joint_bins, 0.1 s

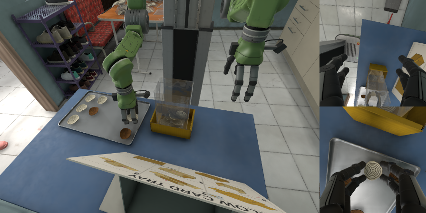R joints -8 -13 29 76 143 112 134, 428 -148 30, 0 0 -100, 95 31 0, 31, tips 18 -23 147, 18 24 147, -18 25 147, -18 -24 146. L joints 6 -45 70 91 113 156 -64, 356 227 216, 0 0 -100, 99 15 0, 120, tips 19 68 146, 18 -68 147, -18 -68 147, -18 68 146. Torso joints 816. Base. Camera 814 107 555, -65 -21 -73, -26 97 -5

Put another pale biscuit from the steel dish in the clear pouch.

127 123 141 133 117 147 109 34 128 128 128 128 128 128 128 128 128 128 128 128 128 128 128 128 128 128 128 243 128 128 128 128 128 128 128 128 128 128 128 128 128 128 128 128
